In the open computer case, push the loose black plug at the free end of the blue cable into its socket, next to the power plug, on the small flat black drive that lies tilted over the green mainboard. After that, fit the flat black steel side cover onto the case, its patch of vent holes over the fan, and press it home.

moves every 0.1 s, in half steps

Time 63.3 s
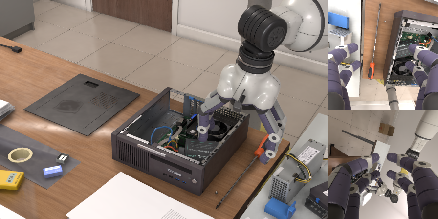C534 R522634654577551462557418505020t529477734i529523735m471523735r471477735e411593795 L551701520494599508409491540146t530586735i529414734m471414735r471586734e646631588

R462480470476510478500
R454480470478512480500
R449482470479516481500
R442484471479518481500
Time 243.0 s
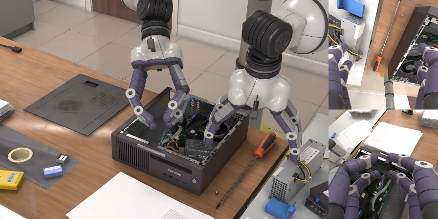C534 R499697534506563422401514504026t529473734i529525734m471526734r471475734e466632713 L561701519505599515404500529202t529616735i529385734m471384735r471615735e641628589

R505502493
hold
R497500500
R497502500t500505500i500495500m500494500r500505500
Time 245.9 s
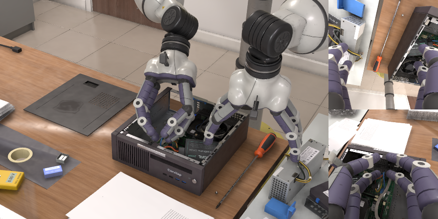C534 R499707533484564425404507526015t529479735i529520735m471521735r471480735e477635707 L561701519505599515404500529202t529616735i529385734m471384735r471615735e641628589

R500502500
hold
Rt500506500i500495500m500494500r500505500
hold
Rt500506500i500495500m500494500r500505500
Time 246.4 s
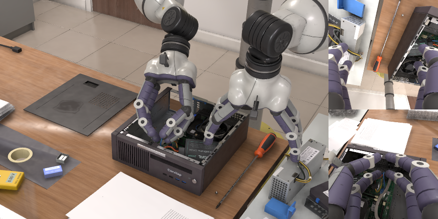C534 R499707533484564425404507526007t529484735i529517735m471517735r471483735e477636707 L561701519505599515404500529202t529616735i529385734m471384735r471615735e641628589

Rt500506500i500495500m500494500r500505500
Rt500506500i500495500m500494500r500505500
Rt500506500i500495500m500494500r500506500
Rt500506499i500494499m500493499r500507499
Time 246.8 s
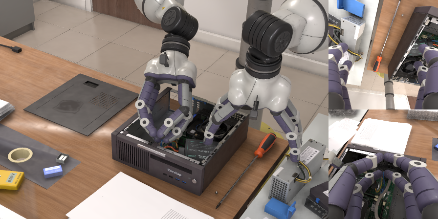C534 R499707533484564425404507526000t529490736i529513735m471513736r471485736e477636707 L561701519505599515404500529202t529616735i529385734m471384735r471615735e641628589

Rt500505499i500493499m500496498r500503498
Ri500492499m500496498r500503498
Rt500504498i500495498m500493497r500507497
Rt500508496i500491495m500488496r500512496
Rt500512494i500485492m500483493r500518493
Rt500514494i500481491m500478491r500522491
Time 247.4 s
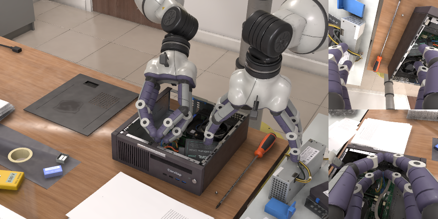C534 R499707533484564425404507526000t529492735i529512735m471513736r471486736e477636707 L561701519505599515404500529202t529616735i529385734m471384735r471615735e641628589

Rt500514494
hold
Rt500513494
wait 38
R499498498
R499496496
R499496496
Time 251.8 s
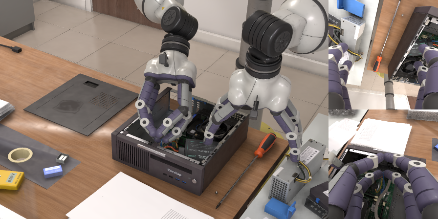C534 R499707533484564425404507526000t529492735i529512735m471512736r471485736e477635707 L561701519505599515404500529202t529616735i529385734m471384735r471615735e641628589

R499496496
hold
hold
hold
hold
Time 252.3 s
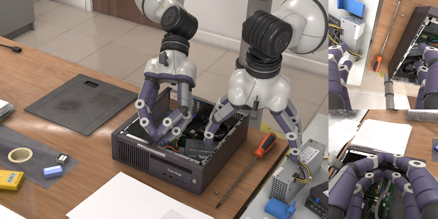C534 R499707532484564425404507526000t529492735i529512735m471512736r471485736e478635707 L561701519505599515404500529202t529616735i529385734m471384735r471615735e641628589

hold
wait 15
R500500497
R499498496
R499498496
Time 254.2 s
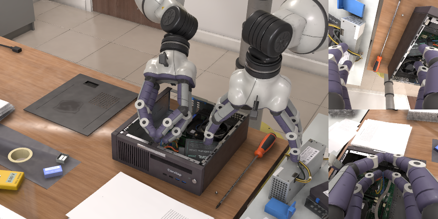C534 R499706532484564425404507526000t529492735i529512735m471512736r471485736e478635707 L561701519505599515404500529202t529616735i529385734m471384735r471615735e641628589

R499498496
hold
hold
hold
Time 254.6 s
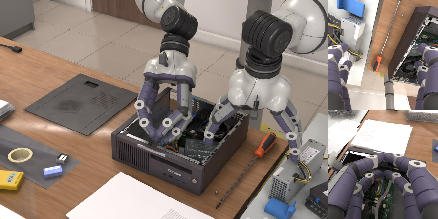C534 R499706531484564425404507526000t529492735i529512735m471512736r471485736e479635706 L561701519505599515404500529202t529616735i529385734m471384735r471615735e641628589

hold
hold
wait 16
R500498497
R502496496
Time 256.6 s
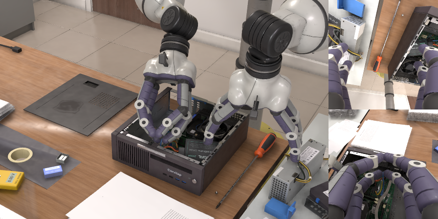C534 R499706531484564425404507526000t529492735i529512735m471512736r471485736e479635706 L561701519505599515404500529202t529616735i529385734m471384735r471615735e641628589

R502496496
R500498497
hold
hold
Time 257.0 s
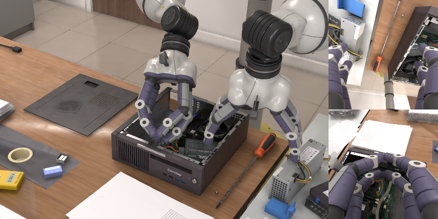C534 R499706531484564425404507526000t529492735i529512735m471512736r471485736e480635706 L561701519505599515404500529202t529616735i529385734m471384735r471615735e641628589

hold
hold
hold
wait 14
R500496497
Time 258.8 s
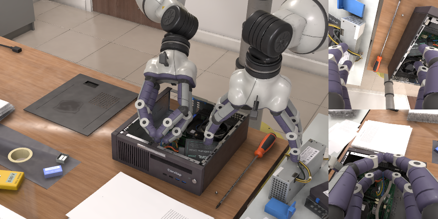C534 R499706531484564425404507526000t529492735i529512735m471512736r471485736e480635706 L561701519505599515404500529202t529616735i529385734m471384735r471615735e641628589

hold
R501494494
R501496494
hold
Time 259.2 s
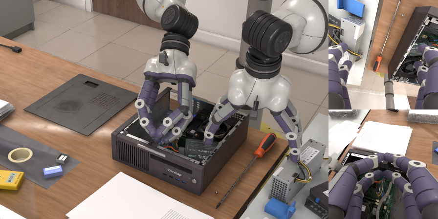C534 R499705530484564425404507526000t529492735i529512735m471512736r471485736e481635705 L561701519505599515404500529202t529616735i529385734m471384735r471615735e641628589

R502498499
hold
hold
hold
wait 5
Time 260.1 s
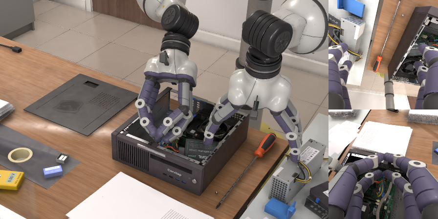C534 R499704530484564425404507526000t529492735i529512735m471512736r471485736e481635705 L561701519505599515404500529202t529616735i529385734m471384735r471615735e641628589

hold
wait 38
R500502500
R502504499
R502506499
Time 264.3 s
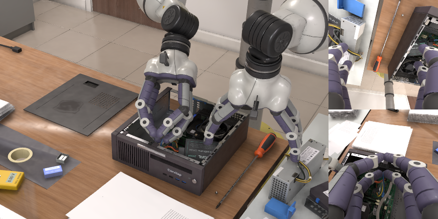C534 R500705529484564425404507526000t529492735i529512735m471512736r471485736e481635705 L561701519505599515404500529202t529616735i529385734m471384735r471615735e641628589

R502506499
R500504497
R502504499e505494496
R502502499 Le498506501
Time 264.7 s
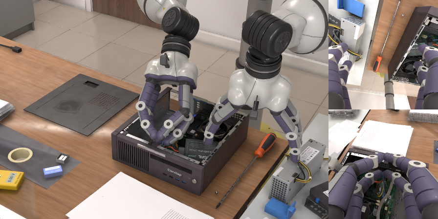C534 R500706529484564425404507526000t529492735i529512735m471512736r471485736e482635705 L561701519505599515404500529202t529616735i529385734m471384735r471615735e641628589

hold
hold
hold
hold
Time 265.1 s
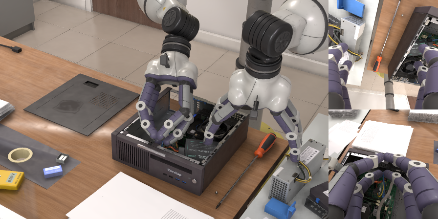C534 R500706529484564425404507526000t529492735i529512735m471512736r471485736e482635705 L561701519504599515404500529202t529616735i529385734m471384735r471615735e641629589

hold
hold
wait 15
R502498499
R502496499
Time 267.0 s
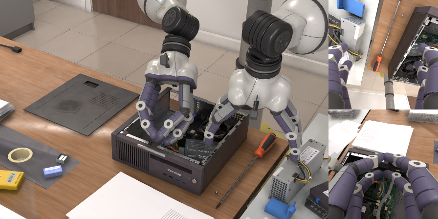C534 R500706529484564425404507526000t529492735i529512735m471512736r471485736e482635705 L561701519505599515404500529202t529616735i529385734m471384735r471615735e641629589

R502496499
R500496500
R502496499
R502494499
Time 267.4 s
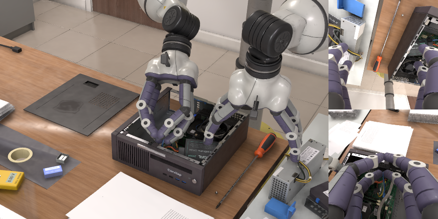C534 R500705529484564425404507526000t529492735i529512735m471512736r471485736e482634705 L561701519505599515404500529202t529616735i529385734m471384735r471615735e641629589

R503494500
hold
hold
hold
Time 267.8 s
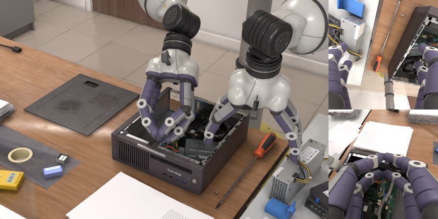C534 R501704529484564425404507526000t529492735i529512735m471512736r471485736e482634705 L561701519504599515404500529202t529616735i529385734m471384735r471615735e641629589

R502498499
hold
hold
hold
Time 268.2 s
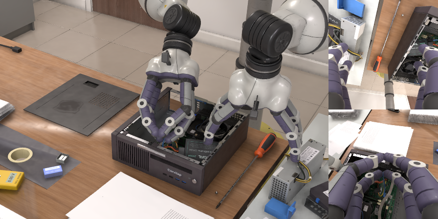C534 R501704529484564425404507526000t529492735i529512735m471512736r471485736e482634705 L561701519505599515404500529202t529616735i529385734m471384735r471615735e641629589

hold
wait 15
R502498499
hold
R502498499
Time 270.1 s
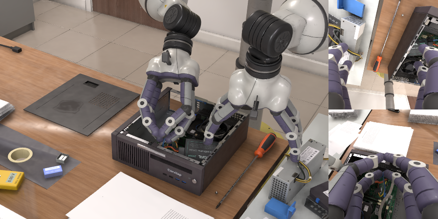C534 R501704529484564425404507526000t529492735i529512735m471512736r471485736e482634704 L561701519505599515404500529202t529616735i529385734m471384735r471615735e641629589

R502498499
R503498500
hold
hold
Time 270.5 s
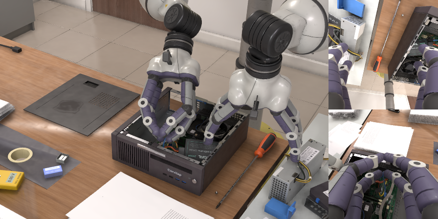C534 R501703529484564425404507526000t529492735i529512735m471512736r471485736e482634704 L561701519505599515404500529202t529616735i529385734m471384735r471615735e641629589

R500500497
hold
hold
hold
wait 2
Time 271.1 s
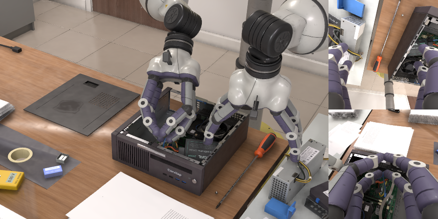C534 R501703529484564425404507526000t529492735i529512735m471512736r471485736e483634704 L561701519505599515404500529202t529616735i529385734m471384735r471615735e641629589

hold
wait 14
R500500497
R499502496
R500504497
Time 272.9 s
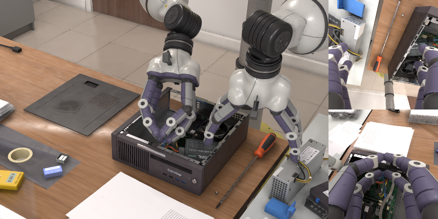C534 R501704528484564425404507526000t529492735i529512735m471512736r471485736e483634704 L561701519505599515404500529202t529616735i529385734m471384735r471615735e641629589

R499504498
R500504500
R500504500
R500504500
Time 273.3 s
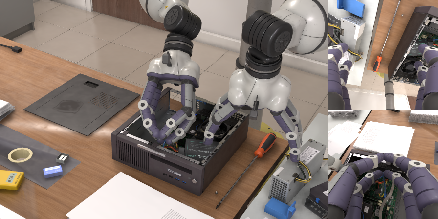C534 R501705528484564425404507526000t529492735i529512735m471512736r471485736e484634704 L561701519505599515404500529202t529616735i529385734m471384735r471615735e641629589

R500504500
R500504500
R500504500
hold
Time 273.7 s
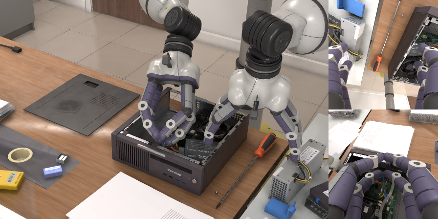C534 R501705528484564425404507526000t529492735i529512735m471512736r471485736e484635704 L561701519505599515404500529202t529616735i529385734m471384735r471615735e641629589

hold
hold
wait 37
R499502498
hold
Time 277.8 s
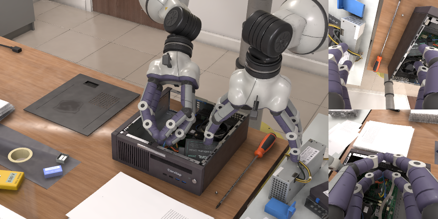C534 R501706528484564425404507526000t529492735i529512735m471512736r471485736e484635704 L561701519505599515404500529202t529616735i529385734m471384735r471615735e641629589

R500504500
R500504500
R497504500
R497504500
